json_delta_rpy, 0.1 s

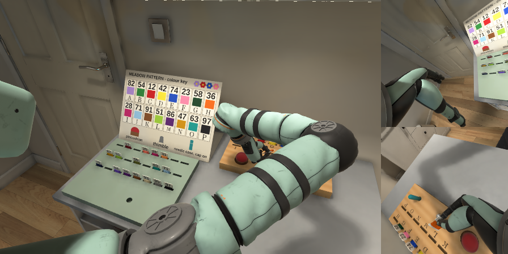R 441 -560 112, 35 -80 -48, -65 16 -74, 0, tips 13 35 104, 14 43 105, 5 38 53. L 447 123 344, 0 1 -100, -98 -19 0, 81, tips 13 10 103, 18 -89 104, 3 -90 105. Base. Camera -72 -242 639, 80 -12 -59, -18 -98 -5

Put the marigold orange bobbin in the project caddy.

{"right": {"position": {"x": 0.9, "y": -4.5, "z": 0.5}, "rotation": {"roll": -0.2, "pitch": 1.5, "yaw": 2.8}}}
